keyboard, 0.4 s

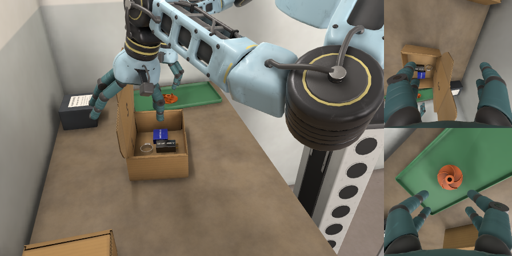R -103 463 1007, -9 100 -1, 95 8 -31, 69, tips 19 -43 131, 19 43 131, -19 43 131, -19 -43 131. L -134 304 533, -32 94 15, -91 -25 -33, 112, tips 19 66 131, 19 -66 131, -19 -66 131, -19 66 131. Base. Camera 554, 0 55 83, 100 1 0

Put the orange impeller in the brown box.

R> d2 f10 w8 i1 q4 l1
